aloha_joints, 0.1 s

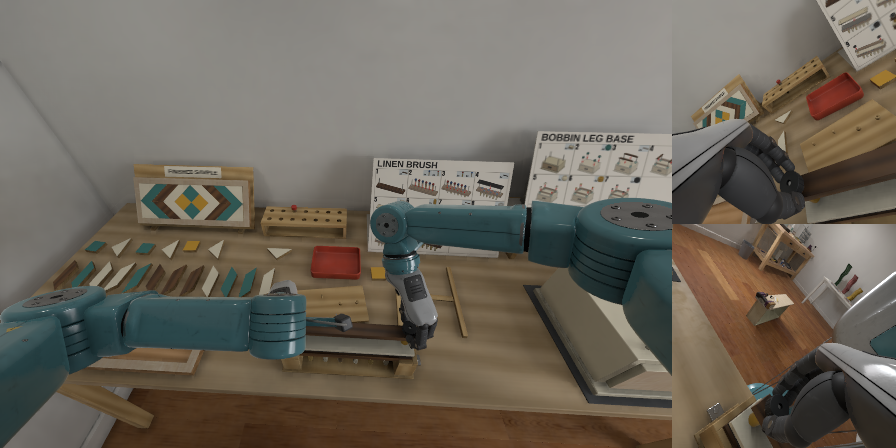R joints 86 17 -106 79 110 -98 -138, 391 -129 921, 0 0 -100, -94 -34 0, 23, tips 15 27 124, 22 65 126, 4 65 125. L joints 58 29 -84 125 20 -110 105, 391 107 924, 1 0 -100, -93 -37 -1, 23, tips 14 -27 124, 21 -66 126, 4 -64 124. Torso joints 363. Base. Camera 133 5 1426, 74 4 -67, 5 -100 0
[1.006, 0.506, -1.469, 2.185, 0.342, -1.924, 1.834, 0.24, 0.014, -0.027, 0.124, 0.021, -0.066, 0.126, 0.004, -0.064, 0.124, 1.509, 0.292, -1.851, 1.372, 1.928, -1.714, -2.416, 0.24, 0.015, 0.027, 0.124, 0.022, 0.065, 0.126, 0.004, 0.065, 0.125, 0.363, 0.000, 0.000, 0.000]

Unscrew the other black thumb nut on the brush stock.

[1.062, 0.630, -1.520, 2.257, 0.356, -1.673, 1.603, 0.28, 0.014, -0.024, 0.124, 0.021, -0.068, 0.126, 0.004, -0.066, 0.124, 1.491, 0.371, -1.804, 1.379, 2.007, -1.627, -2.196, 0.29, 0.015, 0.024, 0.124, 0.022, 0.068, 0.126, 0.004, 0.067, 0.125, 0.363, 0.000, 0.000, 0.000]
